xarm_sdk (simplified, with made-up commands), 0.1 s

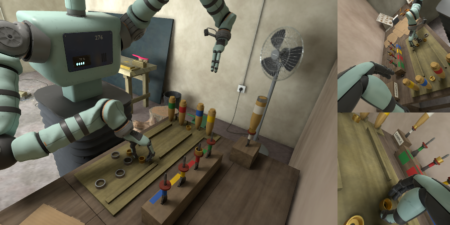R 392 -28 22, 1 -1 -100, 86 50 1, 31, tips 12 18 105, 20 61 106, 6 61 105. L 418 383 277, 0 0 -100, -42 91 0, 81, tips 13 10 103, 20 -89 104, 5 -89 105. Base. Camera 778 -379 491, -54 69 -48, 77 64 5
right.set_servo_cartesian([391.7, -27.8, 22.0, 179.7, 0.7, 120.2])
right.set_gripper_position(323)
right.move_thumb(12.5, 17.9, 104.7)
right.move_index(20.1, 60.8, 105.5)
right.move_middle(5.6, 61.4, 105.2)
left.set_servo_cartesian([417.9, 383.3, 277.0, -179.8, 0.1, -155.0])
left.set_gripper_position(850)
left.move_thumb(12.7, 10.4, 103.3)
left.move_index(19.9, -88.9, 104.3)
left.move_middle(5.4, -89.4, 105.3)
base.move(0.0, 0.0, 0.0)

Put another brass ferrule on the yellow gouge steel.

right.set_servo_cartesian([391.7, -27.9, 14.7, 179.7, 0.6, 120.2])
right.set_gripper_position(225)
right.move_thumb(12.5, 23.3, 104.7)
right.move_index(20.1, 54.9, 105.5)
right.move_middle(5.7, 56.6, 105.2)
left.set_servo_cartesian([418.0, 383.3, 277.0, -179.8, 0.1, -155.0])
left.move_thumb(12.7, 10.2, 103.3)
left.move_index(20.0, -88.9, 104.3)
left.move_middle(5.4, -89.5, 105.3)
